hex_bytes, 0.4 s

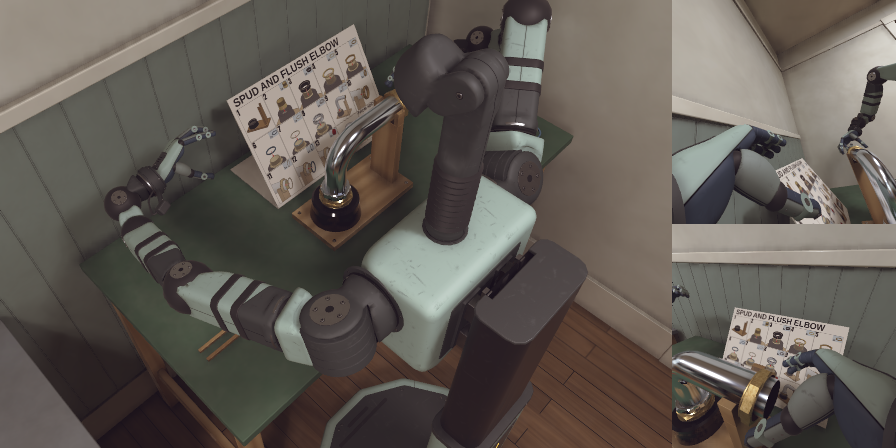R 159 971 1157, -49 71 -51, -71 1 70, 81, tips 13 -9 103, 20 88 104, 5 87 105, -9 34 56. L -266 947 929, 84 39 39, -5 76 -65, 76, tips 13 5 104, 18 -84 106, 3 -83 105, -10 -83 102. Base. Camera 2013, 0 79 62, 100 0 0

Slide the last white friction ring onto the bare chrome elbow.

78D7F97458008008000008008008008008008008008008008008008008027FD8058008008000DF800800800800800800800800800800800800800800800
